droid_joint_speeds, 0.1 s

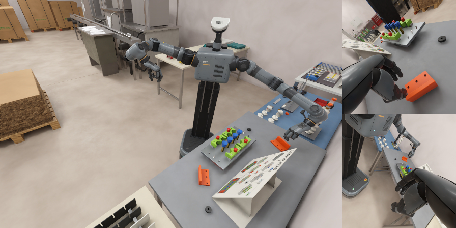R joints 77 105 -77 86 -36 94 85, 448 -379 411, 1 0 -100, -8 100 0, 30, tips 17 24 124, 26 70 125, 6 70 124, -13 41 66. L joints 6 67 5 64 102 -85 -84, 444 597 108, 0 -1 -100, -52 85 -1, 30, tips 17 -23 124, 26 -70 125, 6 -70 124, -13 -40 66. Torso joints 733. Base. Camera 1416 -26 898, -77 -19 -61, -25 97 2

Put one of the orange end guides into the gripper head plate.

[0.00, 0.00, 0.00, 0.00, 0.00, 0.00, 0.00, 0.69, 0.000, 0.000, 0.000, 0.000, 0.000, 0.000, 0.000, 0.000, 0.000, 0.000, 0.000, 0.000, 0.23, -0.15, -0.15, -0.41, -0.13, 0.01, -0.27, 0.68, 0.000, 0.000, 0.000, 0.000, 0.000, 0.000, 0.000, 0.000, 0.000, 0.000, 0.000, 0.000, 0.000, 0.000, 0.000, 0.00]
